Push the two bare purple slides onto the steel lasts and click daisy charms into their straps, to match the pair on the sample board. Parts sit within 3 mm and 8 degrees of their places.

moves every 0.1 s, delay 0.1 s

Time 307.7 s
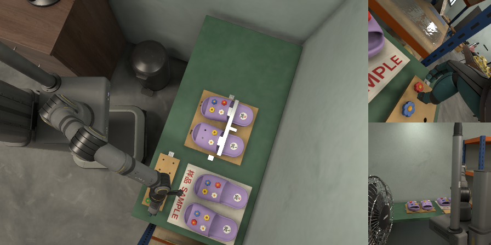C581 R471795209500600500458500409036t513515604i518563605m504563605e429698266

R501512498
R501506499
hold
hold
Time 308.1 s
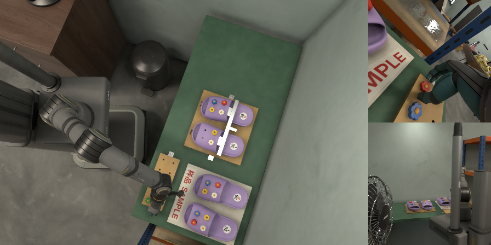C581 R472800208500600500458500409035t513515604i518563605m504563605e431701265

Rt500503500i500498500m500498500
Rt500505500i500496500m500496500
Ri500496500
Ri500496500m500496500
Rt500504500i500501500m500496500
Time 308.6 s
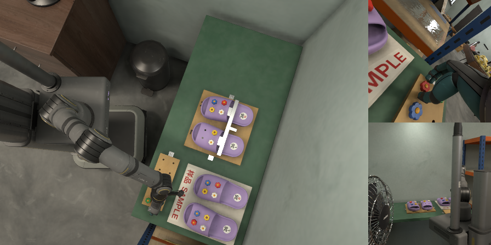C581 R472800208500600500458500409031t512517604i518561605m504560605e431701265

Rt500504500m500496500
Rt500504500m500496500
Rt500504500m500496500
Rt500505500m500496500
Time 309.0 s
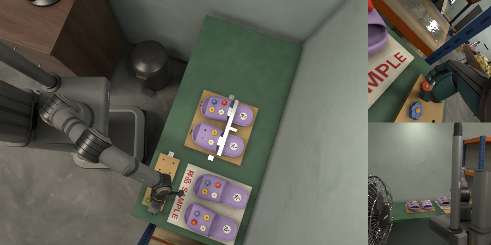C581 R472800208500600500458500409027t512519604i518562605m504556605e431701265

Rm500496500
Rt500506500m500496500
Rt500506500m500501500
Rt501502499m499500500
